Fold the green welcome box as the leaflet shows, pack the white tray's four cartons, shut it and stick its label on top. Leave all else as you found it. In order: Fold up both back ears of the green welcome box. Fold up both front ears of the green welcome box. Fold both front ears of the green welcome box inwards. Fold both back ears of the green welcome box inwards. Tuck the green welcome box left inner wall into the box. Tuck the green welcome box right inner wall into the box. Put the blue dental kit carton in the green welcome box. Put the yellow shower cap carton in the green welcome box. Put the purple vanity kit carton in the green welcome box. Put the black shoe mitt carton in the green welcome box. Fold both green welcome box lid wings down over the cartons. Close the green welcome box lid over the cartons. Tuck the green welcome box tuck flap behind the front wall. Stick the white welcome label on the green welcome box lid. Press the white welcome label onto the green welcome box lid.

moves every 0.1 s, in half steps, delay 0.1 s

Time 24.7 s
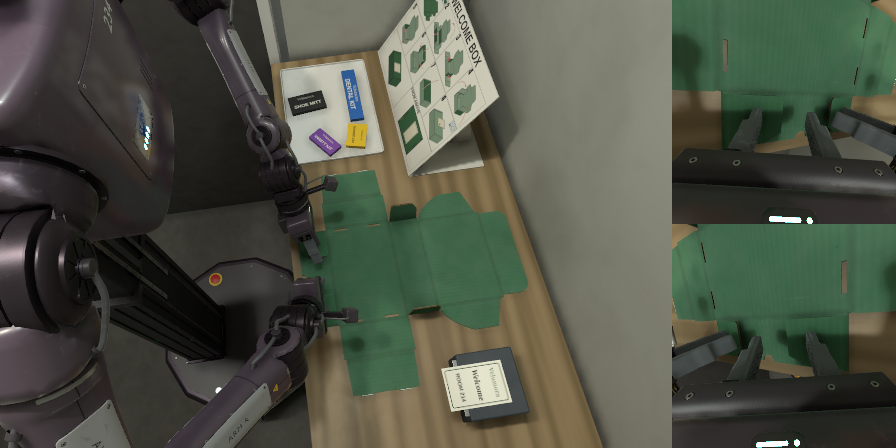C565 R486737318517584551511550414050e440638227 L483737341529585456512451414050e433641433

R503470482494500499500 L497464522506500501500
R505448464486500496500 L496440542514500500500
R505434450480500495500 L490426557522500501500e498456546
R517434448477502495540 L488434557527498498490e499462538
R543446456475502494540 L486458540528496490500e495480520
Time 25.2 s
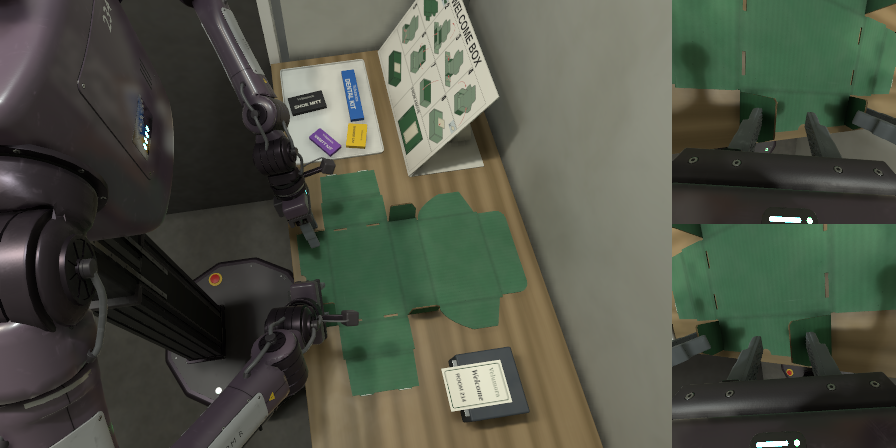C565 R487725309519589541512539409050e441629219 L482723351529590466512461408050e432632443

R568470473472500496540 L487482520527496484500e498498502
R589496488470500496540 L488494510527496480500e508510489
R587522500470500496540e558550563 L487500504527494478500e534516476
R576542507470500498540 L485502504527494478500e562516462
R559550508474500498527 L485502506527496478500
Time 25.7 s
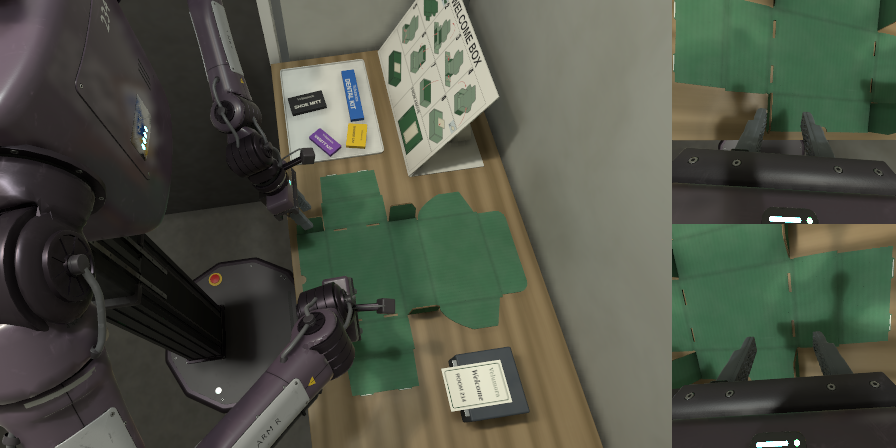C565 R508723304523596516513514402080e454637230 L479720355545589490512484402040e438634439

R542546506480500497500 L483504506529496478500
R526534502486500496500 L485502506525496479500
R512518500 L493500503514498488500
R502504500
L498500502
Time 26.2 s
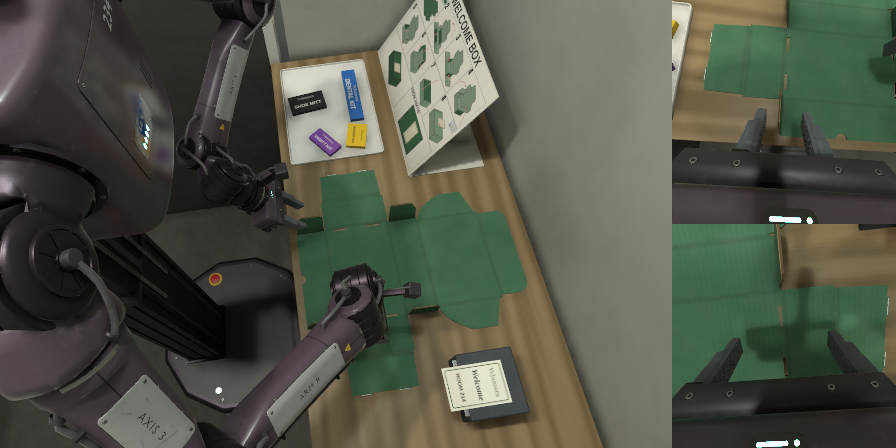C565 R517732305524597503513500401100e459642238 L476720357558581508513500401040e456637423

hold
hold
hold
hold
hold
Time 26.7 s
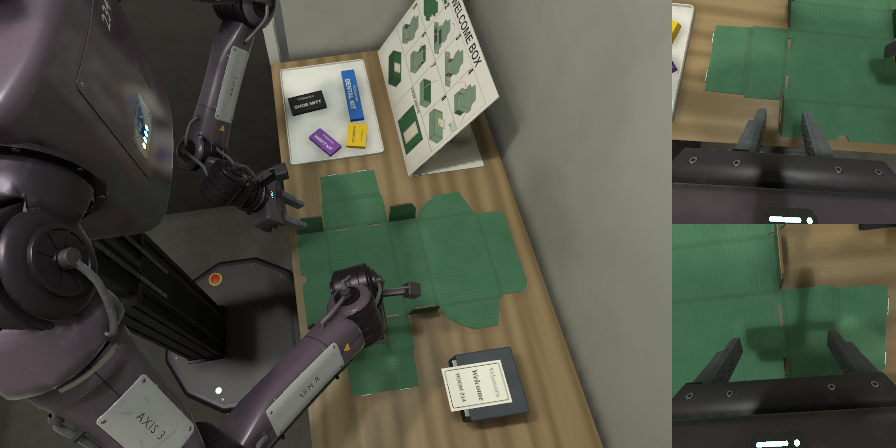C565 R517732305524597503513500401100e459642238 L476720357558581508513500401040e456637423

hold
R500520500 L498520500500500498497
R502540500498498500500 L498542500500500498496
R500544502 L496546499
R500536502 L496536499498500500500
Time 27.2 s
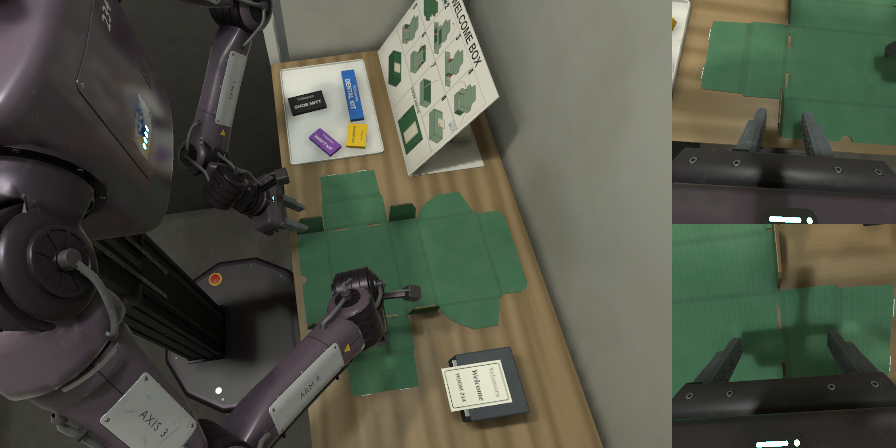C565 R517737305524597503513499401100e459642240 L476725357558581508513501401040e453639423

R500528500 L498520502
R500518502 L498506502500500500497
R498518500500500500500
R498524500 L500500500500500500497
hold
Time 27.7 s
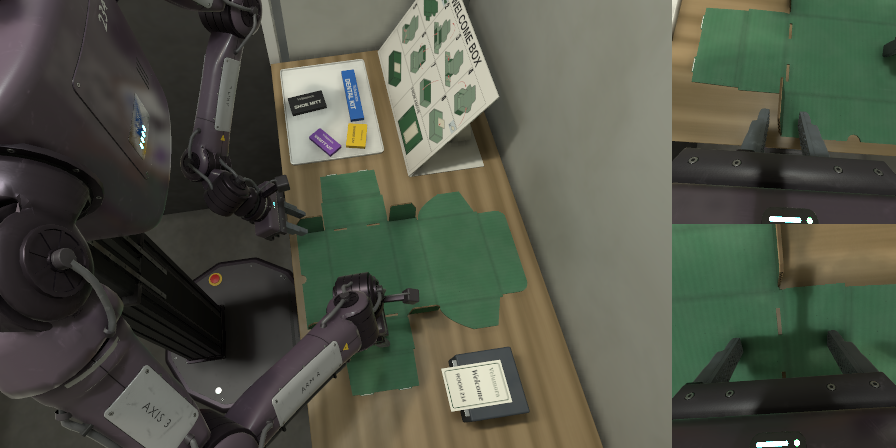C565 R517742305525597503514500401100e460643242 L476730357559581508513500401033e450641422

L502500500500500500497
L502500500
L502500500500500500497
hold
L502498500500500500497
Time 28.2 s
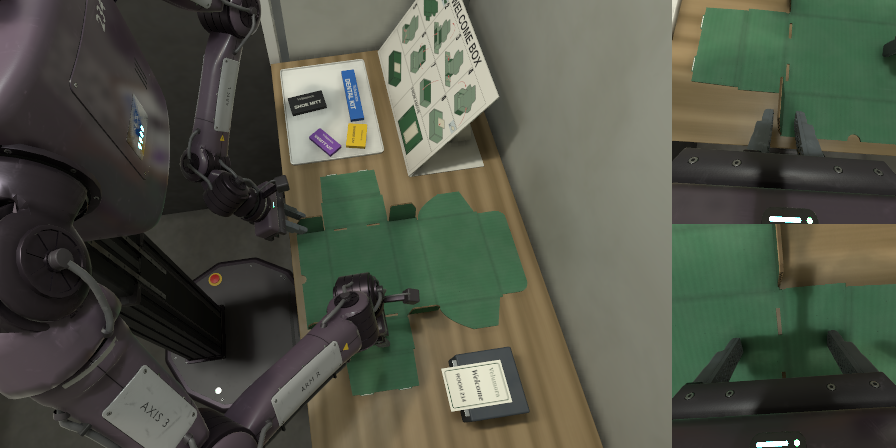C565 R517742305524597503514500401100e460643243 L476730357559580508514500401024e449641422

hold
L502500500500500500497
hold
L502500500500500502497
R498524500
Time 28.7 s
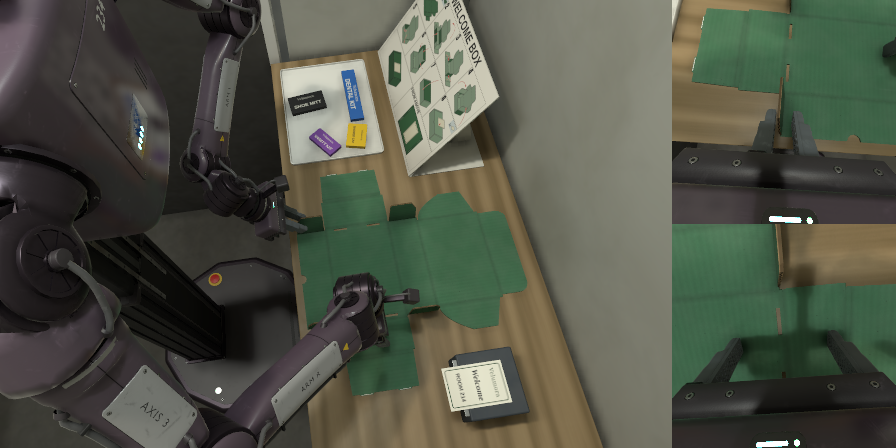C565 R517742305524597503514500401100e460643243 L476730357559580508514500401018e450641422

L502500502500500500497
hold
L502500500500500500497
hold
L502500500500500500497
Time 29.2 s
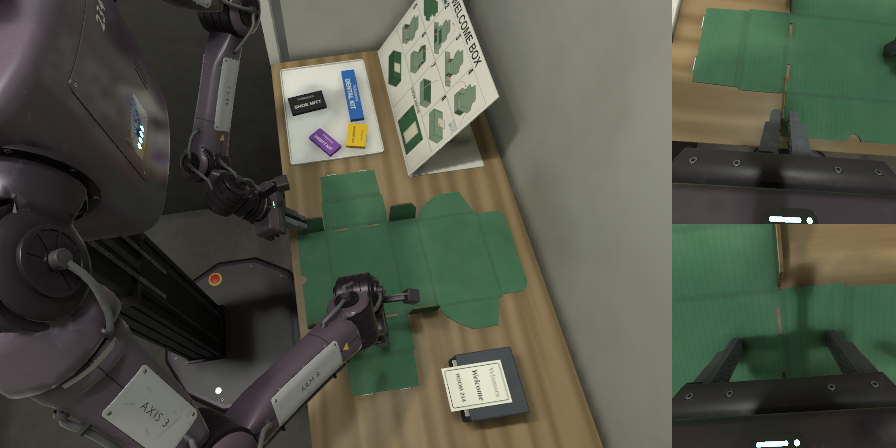C565 R517742305524597503514500401100e460643243 L476730357559581508514500401008e449641423

hold
hold
hold
L504498501499500504500
L510492501499500508500
L518486503496500512500
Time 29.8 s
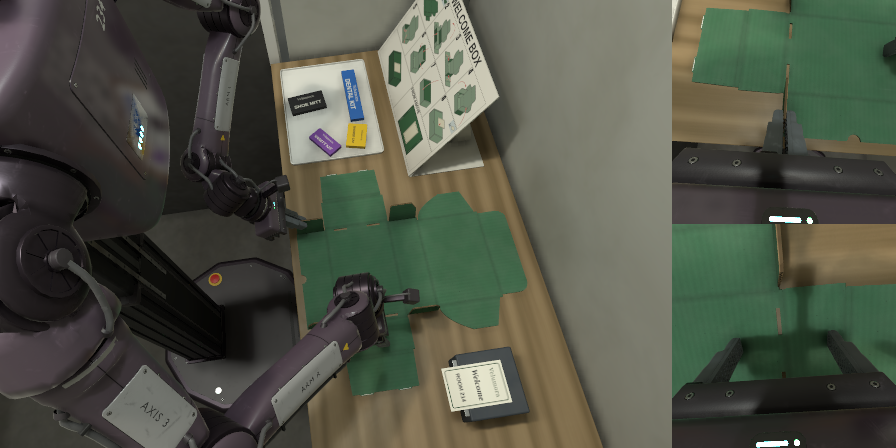C565 R517742305524597503514500401100e460643243 L476730357557582508514501401003e448641425

L524482503496500514500
L530482502498500516496
L534482501497500518500
L540484502495498518500
L544488502495498518509
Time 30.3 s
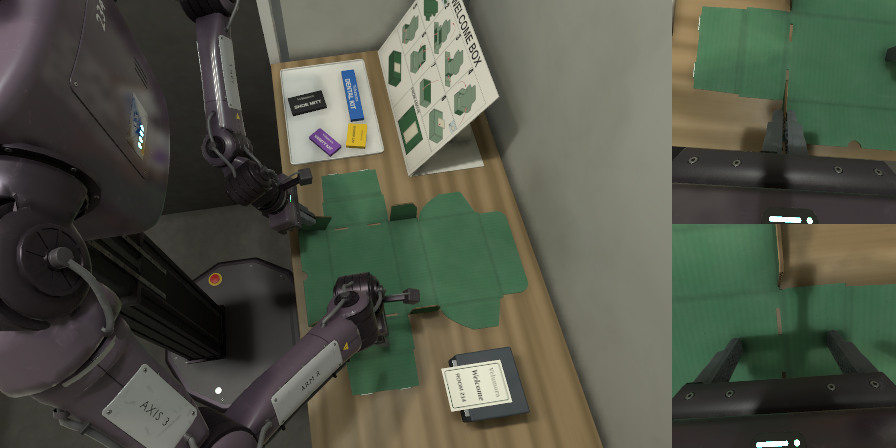C565 R518742306524597503513500401100e460644243 L483726358543590507513501401003e434641432

L546492502495500518500
L550496501494498515497
L550504501494496515500
L542512502495498518500e489534438
L538518503497498518497
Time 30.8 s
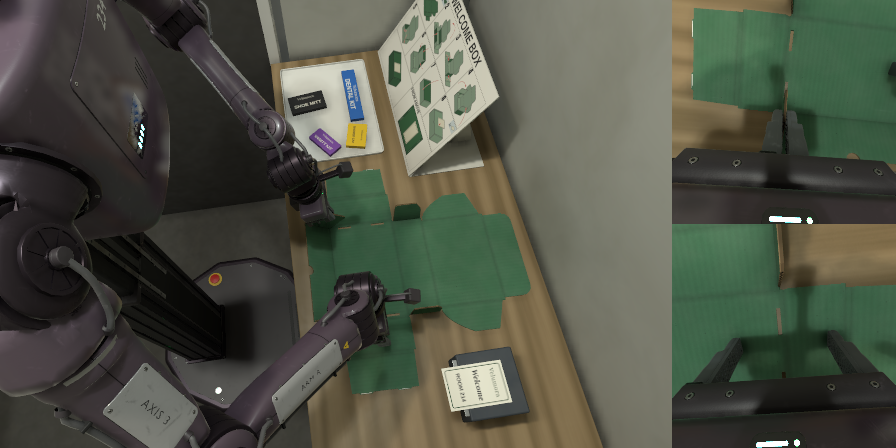C565 R518742306525597503511500401100e460644243 L492726359527596504513500401004e422649423

L536524503497498518509
L534530501497496518497
L528532500498498516500
L520526501498498514500
L514522500498498512509
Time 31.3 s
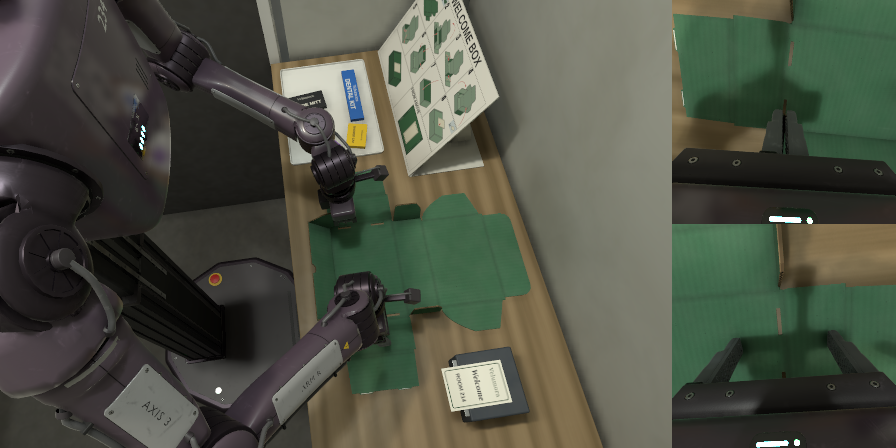C565 R518742306525597503511500401100e460644243 L502732360508600501513500401003e426656403

R490524497498494498500 L508524497499498508497
R490524497500494488500 L504530499
R490524497503494480500 L500536498
R490524497503496478500 L498530500
R490524497501496476500 L494528499500500500509
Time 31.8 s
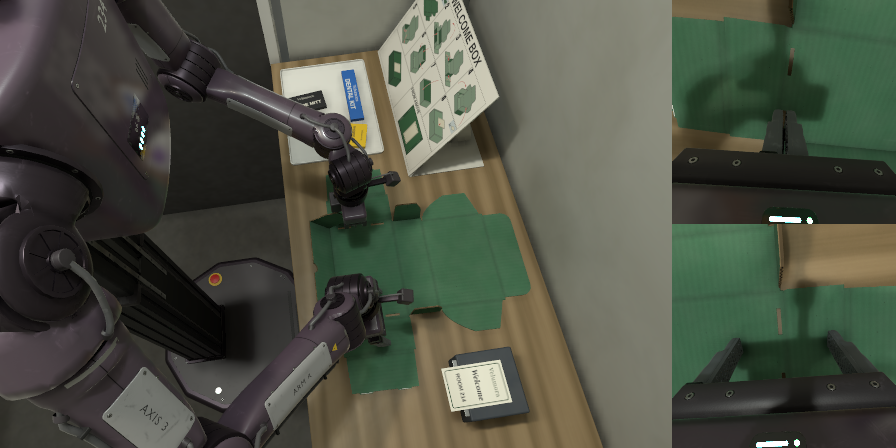C565 R518742306535594504512500401100e459642240 L504736360502600501514500401003e430656400

R490524497501496476500 L490530499
R488524496503496478500 L490532501500500500509
R486524496503498478500e501504504
R482524495501498482500
R482524497500498486500
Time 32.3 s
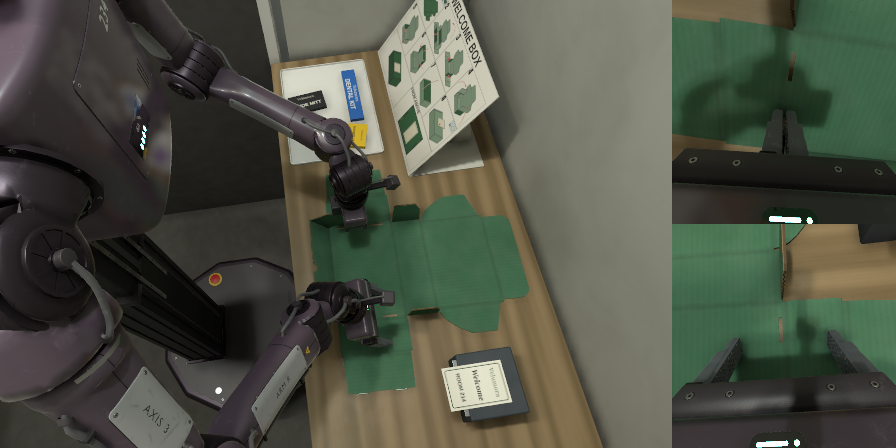C565 R519741306552585507513500401100e459641237 L504740361502600501514500401003e431655401

R480524495501498490500
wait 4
L496500497500500500537
hold
hold
hold
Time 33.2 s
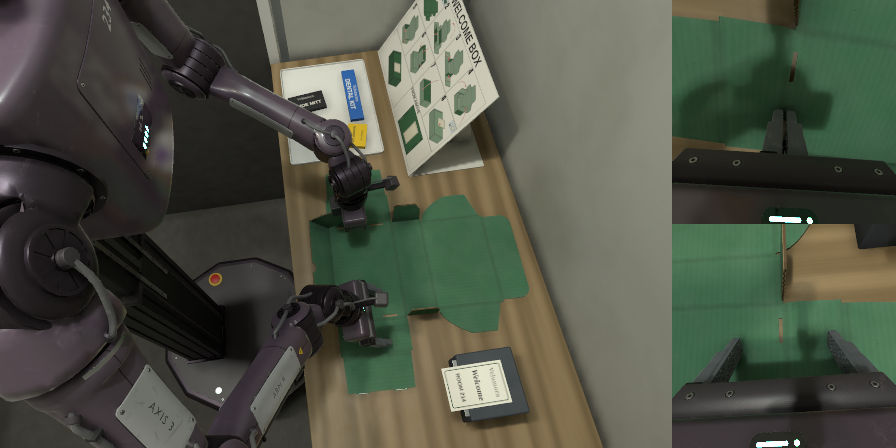C565 R519741306556582508514500401100e459641237 L504741361503600501514500401003e431655402

hold
L496500497
hold
hold
L514494500
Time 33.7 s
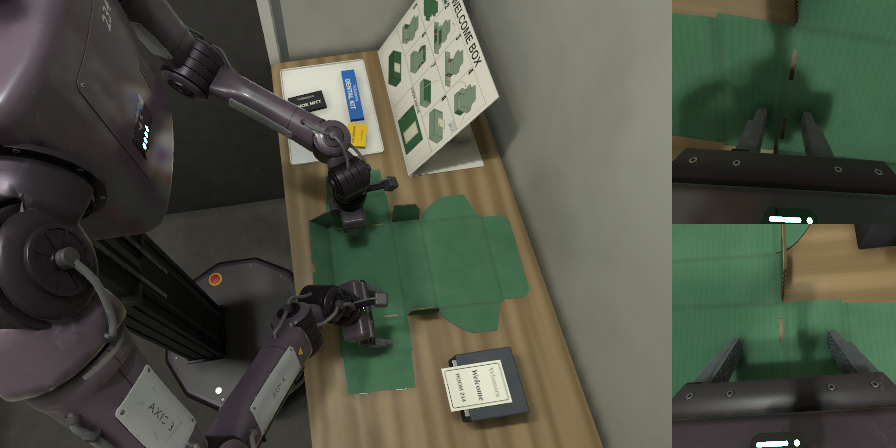C565 R519741306556582508514500401100e459641237 L503741361503600501514500401040e430655402

L540488506
L567482510500500498500
R482526497 L587478512
L597474514500500498500
L597474514501500496500
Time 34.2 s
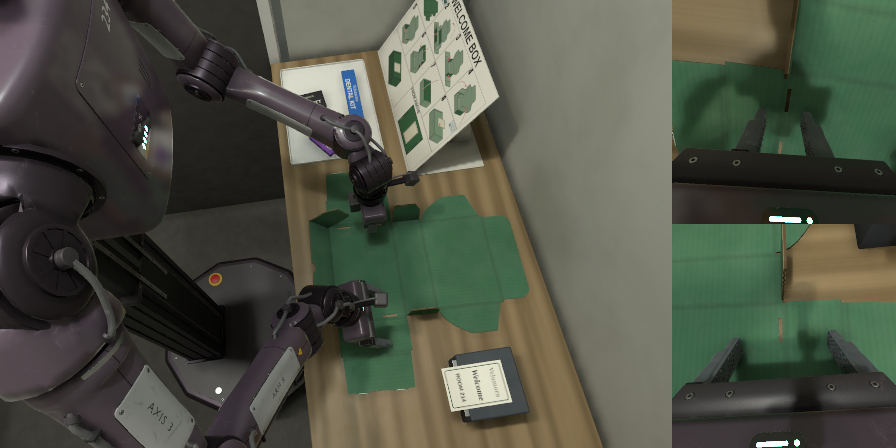C565 R519741306556582508514500401100e459641237 L517738362503600501514500401040e440654398

L585478514
L567482511
L544486506500500498500
L518492503
hold
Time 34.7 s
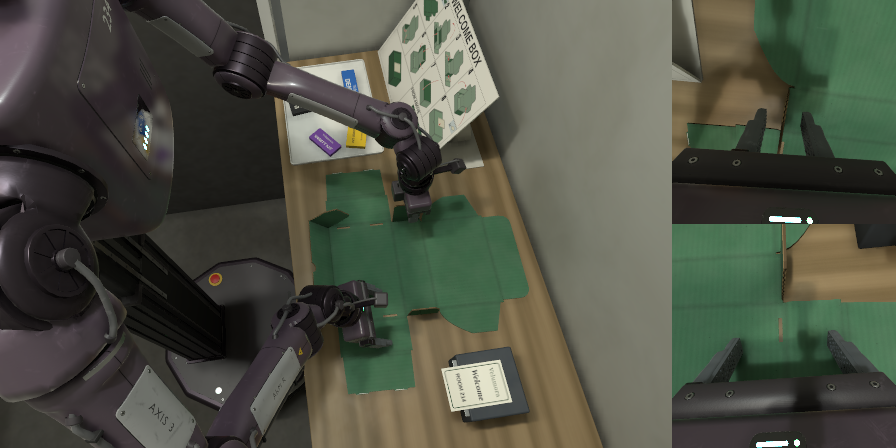C565 R519741306556583508514500401100e459640237 L538732365505600501514500401040e458646393

hold
R488514498498504502500 L474496500501500494500
R492504501499508510500 L444492496501502490500e437530533
R494498501497508518500 L416488492502504488500e413532546
R494492501497506524500 L404484490500504484500
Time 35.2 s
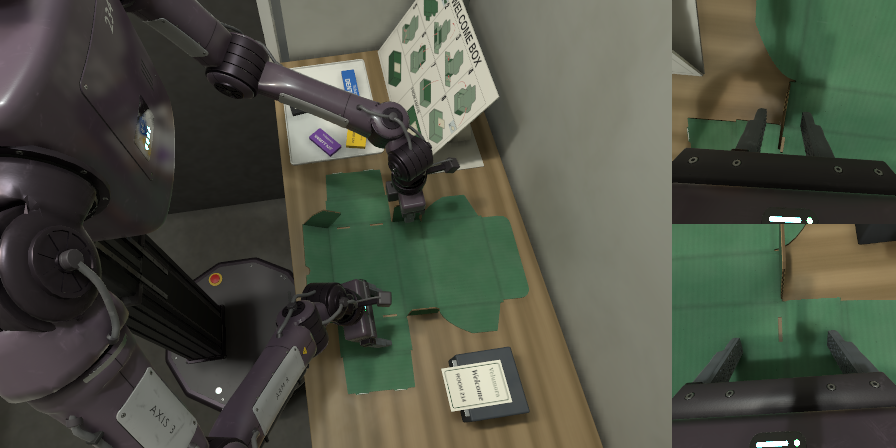C565 R519742306550586505511500401100e459641237 L531731364510599502513500401040e445652400

R494488501496502528500 L396486489501502482500
R494488501498500530500 L395486487502502484500
R494492501497500532500 L399486488502504484500
R496494499496502530500 L407488489500504484500
R496494499497500520500 L421490491500502488500
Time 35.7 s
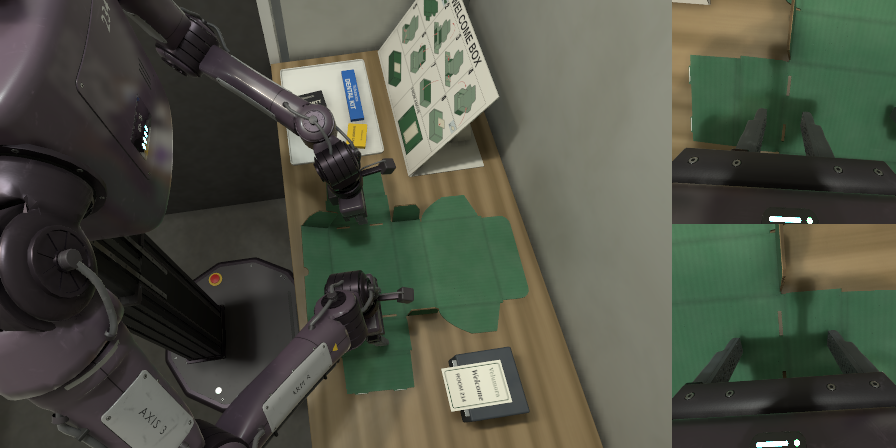C565 R517739306525597502510500400100e458644243 L504727361526596503510500400040e424650420

L438492493501502492500
L466496495
L488500498500500498500
hold
hold
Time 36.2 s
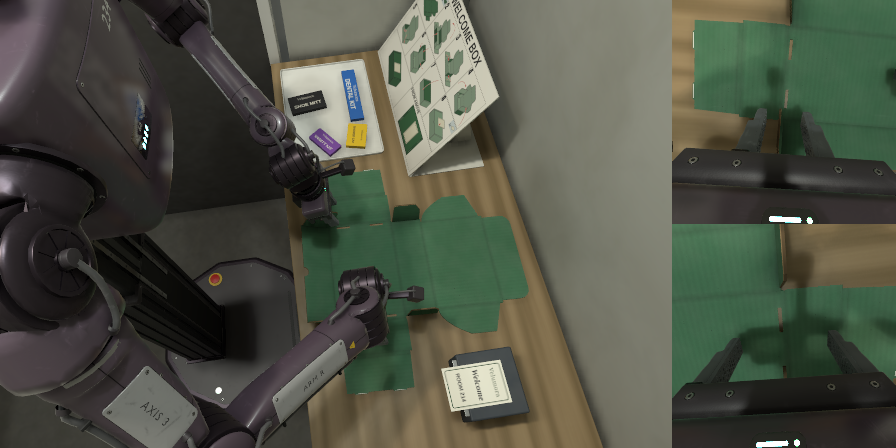C565 R517739306519598502510500400100e458645244 L493725360531595503509500400040e422647427

hold
hold
R498500500
hold
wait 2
R498512500500502500500 L481504493501500490497
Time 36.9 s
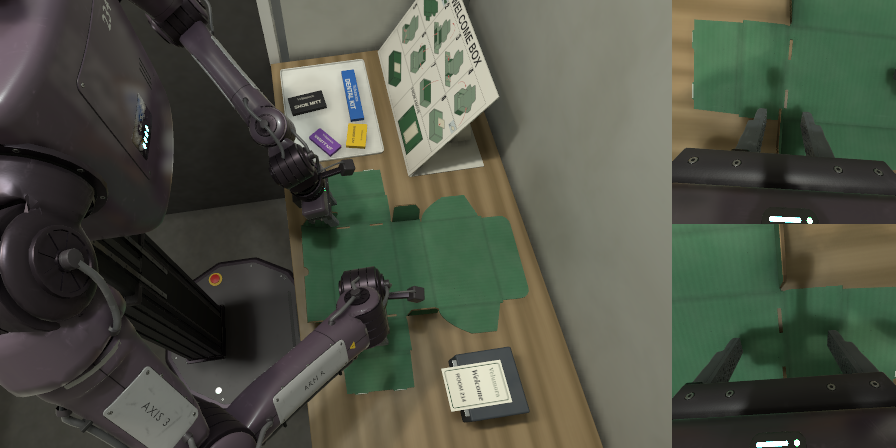C565 R517739306519598502510500400100e458645244 L493725360531595503509500400040e422647427

R496522499 L463506493503500480496
R496522501 L458506498503500478500
R498518500 L464506499501502482500
R498518500 L478504499500502488500
R498524498500502500500 L492502501501500496497
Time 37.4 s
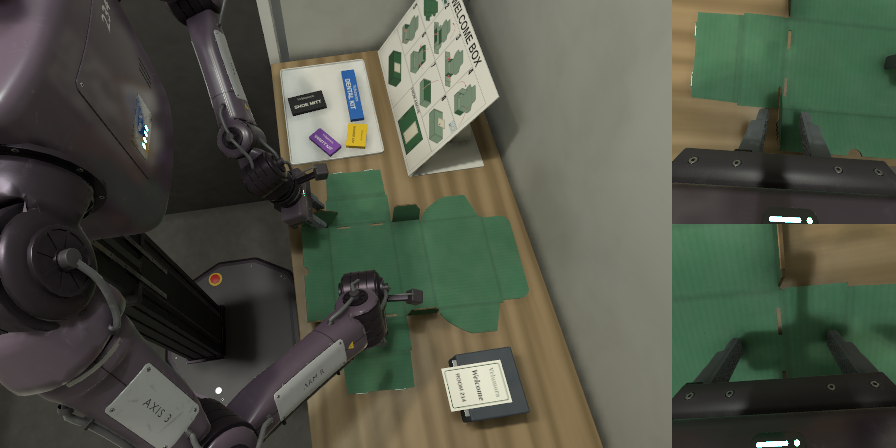C565 R517742306519598502509500400100e459645245 L485727359546589503508500400036e433641433

hold
R498524498 L502502500502500500497
Le510498501
L504500499500500500497
hold
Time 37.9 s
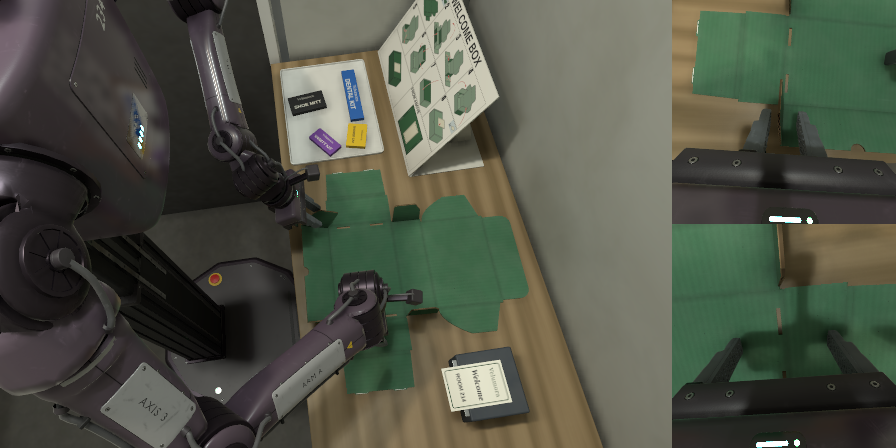C565 R517742306519598502509500400100e459646245 L484727359547588504508500400027e434640433

L500500500500500500497
hold
L502498500500500500497
hold
L502500500500500502497
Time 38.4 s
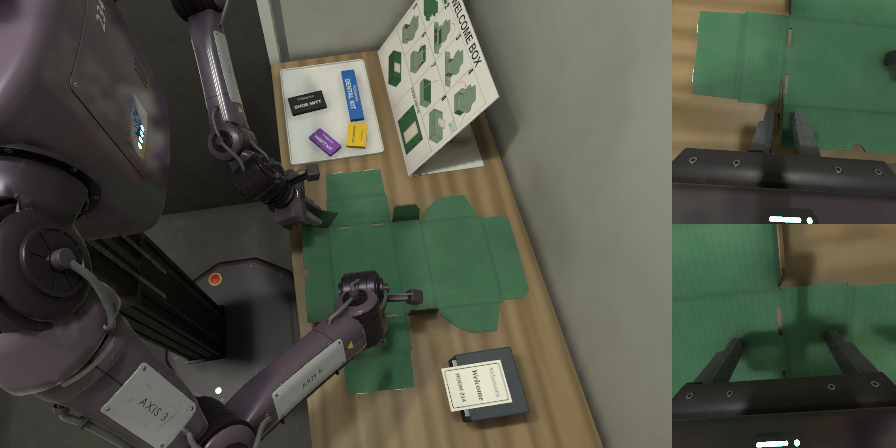C565 R517742306519598502509500400100e459646245 L484727359547588504508500400021e434640433

hold
L502500498500500500497
hold
L500500500500500500497
hold
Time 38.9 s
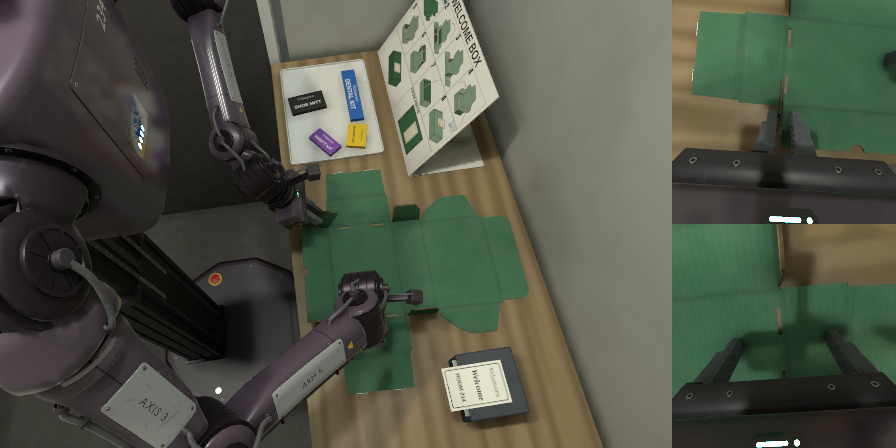C565 R517742306519598502509500400100e459646245 L484727359546588504508500400012e434640433

L502500500500500500497
hold
L502500498500500500497
hold
hold
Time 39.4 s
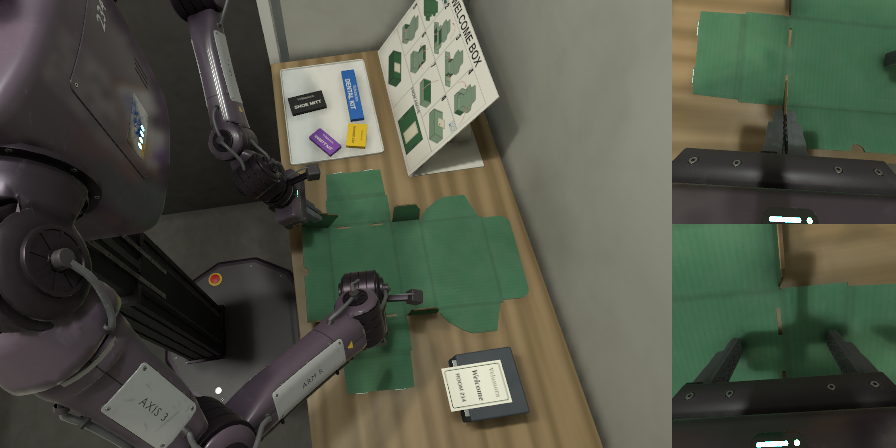C565 R517742306519598502509500400100e459646245 L484727359547588504508500400002e434640433

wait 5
L504500499
L507500497
hold
hold
L514496498497500504500
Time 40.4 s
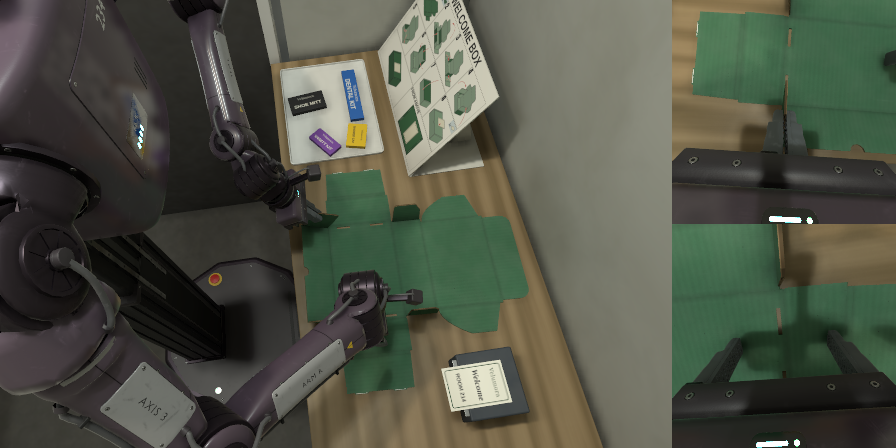C565 R517742306519598502509500400100e459646245 L484727359546589504508500400002e434641433

L522492499499498510500
L530492500498498514500
L536492499496500514500
L540494500496500516500
L542498500498498516500
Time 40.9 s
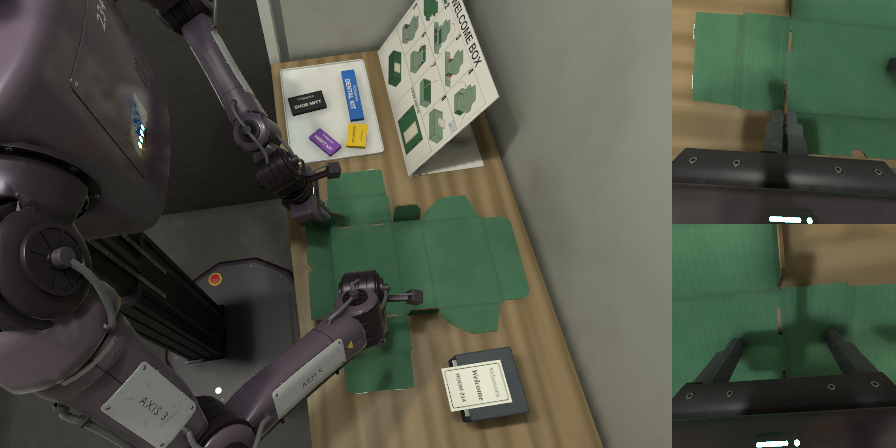C565 R517742306519598502508500400100e459646245 L490726360535594503508501400003e426644430

L542504500498498516500
L544510500495498518500
L540516500495498518500
L536520499497498518500e525520439
L535524499497498518500
